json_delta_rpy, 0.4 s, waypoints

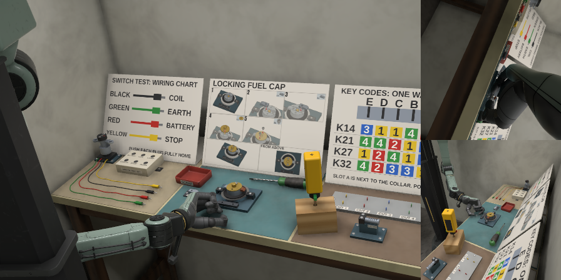R 391 -332 14, 41 -84 -34, 90 44 0, 11, tips 22 35 129, 23 78 131, 8 53 89, -13 49 80. Camera -899 -640 949, 86 21 -46, 15 -98 -16

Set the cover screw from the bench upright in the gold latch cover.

{"arm": {"position": {"x": 0.0, "y": 0.3, "z": 9.4}, "rotation": {"roll": 2.0, "pitch": 0.6, "yaw": 0.0}, "thumb": {"thumb_x": 0.1, "thumb_y": -0.7, "thumb_z": 0.1}, "index": {"index_x": -0.5, "index_y": 0.4, "index_z": -0.1}, "middle": {"middle_x": 0.0, "middle_y": 0.0, "middle_z": 0.1}, "ring": {"ring_x": 0.0, "ring_y": 0.0, "ring_z": 0.1}}}
